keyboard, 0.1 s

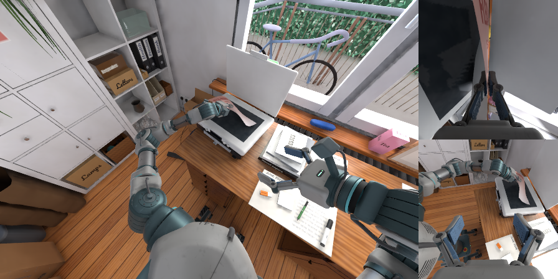R 166 334 157, -48 58 66, 75 -12 64, 96. L 120 561 611, 61 47 65, 32 -88 34, 2. Base. Camera 813, 0 83 56, 100 0 0

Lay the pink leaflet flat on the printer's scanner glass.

L> a7 f13 s7 x2
